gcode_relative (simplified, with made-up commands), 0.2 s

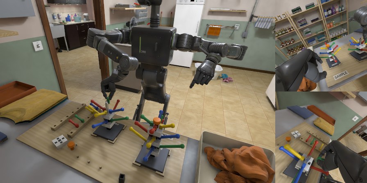R 502 -63 214, 14 0 -99, 2 -100 0, 0, tips 15 35 123, 16 57 125, 7 44 67, -9 40 59, -20 38 54. L 356 334 311, 24 -34 -91, -97 0 -26, 18, tips 15 -24 124, 16 -70 125, 6 -44 74, -10 -40 66, -22 -39 60. Base. Camera 1057 340 644, -80 -33 -50, -40 92 2

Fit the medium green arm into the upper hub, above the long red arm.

T1 G91 G1 X10.5 Y11.4 Z-11.3 A-0.4 B0.0 C-3.3 S0.0
T2 G91 G1 X0.3 Y-0.3 Z0.0 A-0.1 B0.1 C0.0 S17.6
